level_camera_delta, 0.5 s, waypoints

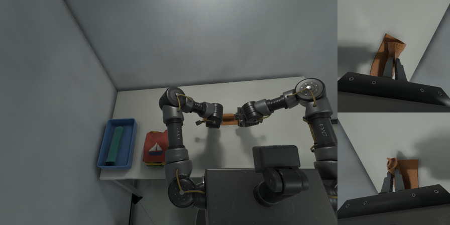R 292 1027 626, -3 78 63, -3 63 -78, 8. L 132 1026 630, 8 78 62, 3 -63 78, 8. Base. Camera 1074, -12 83 55, 99 14 0

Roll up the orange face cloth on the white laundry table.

R500505492525499500496 L500505493524501498497 B500500500
